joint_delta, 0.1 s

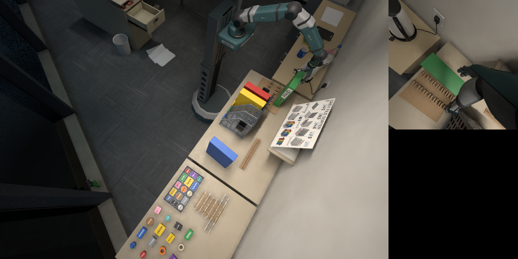R joints -7 54 73 53 7, 621 91 1143, -60 -1 -80, 80 1 -60, 96, tips 3 20 126, 24 129 111, 4 133 118. Torso joints 910. Base. Camera 508 -1169 2286, -20 31 -93, 79 61 3

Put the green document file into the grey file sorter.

R500529499470500499t500499500i500500500m500499500
